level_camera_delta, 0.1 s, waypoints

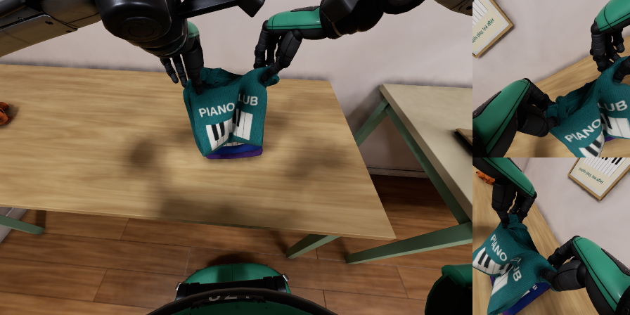R 63 191 360, -24 96 13, -66 -26 70, 2, tips 24 40 124, 21 60 127, 5 55 124, -13 51 122, -28 52 109. L -74 194 329, 4 98 21, 14 20 -97, 4, tips 13 -34 125, 22 -52 126, 2 -53 127, -13 -50 123, -28 -49 109. Base. Camera 466, 1 81 59, 100 -1 0

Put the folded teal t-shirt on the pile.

R498499499500500500498t498541474i498469485m500493496r500500500l500500500 L498500500500500500496t509453473i496528486m503516491r501502499l500500500 B498483507
